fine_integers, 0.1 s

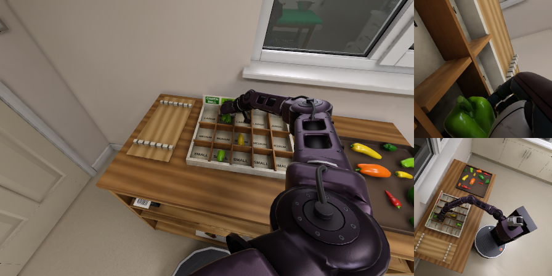R 568 -476 46, 33 -32 -89, 70 72 0, 26, tips 14 13 105, 13 65 105, 6 38 52, -8 36 47, -18 35 43. Base. Head -34 49. Camera 115 -48 583, 54 -37 -75, -56 -83 0
56760,-47648,4619,10122,24899,-2432,2613,1367,1252,10458,1252,6457,10515,550,3793,5234,-811,3618,4696,-1823,3467,4323,0,0,0,-6003,8512

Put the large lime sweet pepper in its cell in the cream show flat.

56812,-47632,4710,10123,24895,-2431,1225,1367,1352,10458,1252,6357,10515,553,3795,5226,-824,3552,4655,-1795,3469,4327,2,-12,3,-6000,8512
